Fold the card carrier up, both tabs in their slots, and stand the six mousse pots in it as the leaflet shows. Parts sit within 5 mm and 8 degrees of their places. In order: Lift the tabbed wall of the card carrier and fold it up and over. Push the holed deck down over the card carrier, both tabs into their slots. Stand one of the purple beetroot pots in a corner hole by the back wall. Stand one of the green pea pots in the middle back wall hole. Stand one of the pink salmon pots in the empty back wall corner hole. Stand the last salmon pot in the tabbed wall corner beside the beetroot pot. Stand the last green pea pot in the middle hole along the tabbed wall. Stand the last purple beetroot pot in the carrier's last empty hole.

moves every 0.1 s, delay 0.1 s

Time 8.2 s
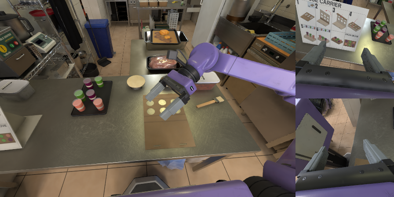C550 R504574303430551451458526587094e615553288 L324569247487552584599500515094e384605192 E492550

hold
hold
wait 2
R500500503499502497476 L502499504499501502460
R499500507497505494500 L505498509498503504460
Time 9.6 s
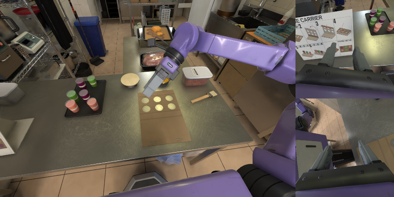C551 R499575320440568458509558581070e602542297 L338565261488557581596528495045e383605191 E490551

R495506543485539470500 L555505557497521514500
R495507542486540471500 L558508556497522512500
R495510541487542472500 L561511554498522510500
R496512540488543473500e459480503 L564513551498523509500
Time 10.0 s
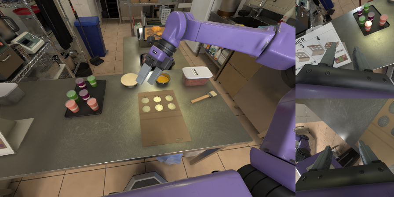C551 R498577334450580468559559555070e590534299 L355567280497559581586542473045e380605196 E490551

R496515539489545475500e458482502 L567512548498523507500
R496518539490546476500 L570509546498523505500e486485516
R496523538491547477500 L572507542498523503500e485478515
R496528537492548478500 L574507539498523501500
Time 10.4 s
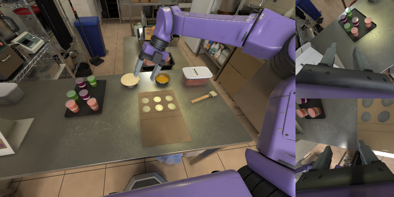C551 R496581347462590477590541510070e577528300 L376571296511562578572548451045e377602201 E490551

R497534536494548479500 L576509535498523499500
R497541534495549480500 L577510531497523498500e484468518
R497549533497550481500 L579512527497522496500e485466518
R498556532498551482500 L579514523496522494500
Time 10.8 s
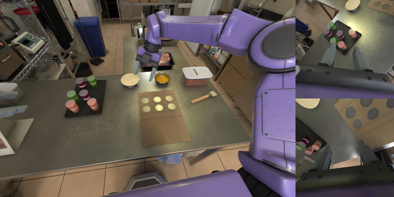C551 R495591359475596487589518458070e563528303 L400573308529564571557547433045e372594207 E490551

R498566531499552483500 L579516518496521492500
R498574529500551485500 L579518514495520491500
R498577525502547487500 L578522509494519490500
R499573520503540489500 L578525506494518489500
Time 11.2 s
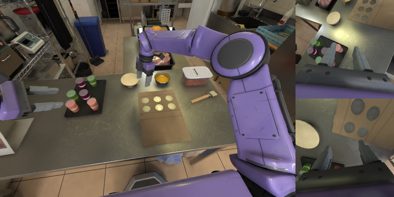C551 R495610369489599494553501415070e550535307 L426578314549565558542540419045e368580215 E490551

R500559514503530492500 L577528501493517488500
R500544509502521494500 L576531497492516487500
R500526505 L574535493490514486500
L573539491489513486500
